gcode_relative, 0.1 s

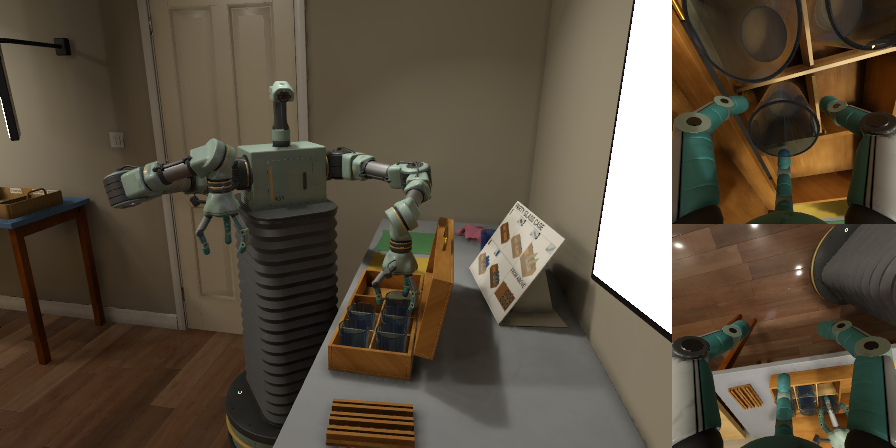R 400 -300 258, 1 0 -100, -17 99 0, 86, tips 0 -51 146, 44 25 146, -44 26 146. L 600 125 90, 0 0 -100, -41 -91 0, 90, tips 0 53 146, 46 -26 146, -46 -26 147. Base. Camera 1571 -531 670, -86 41 -29, 43 90 -1

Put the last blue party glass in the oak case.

T1 G91 G1 X0.0 Y0.0 Z0.0 A0.0 B0.0 C0.0 S86.2
T2 G91 G1 X0.6 Y-0.3 Z2.6 A0.0 B0.0 C0.0 S90.3
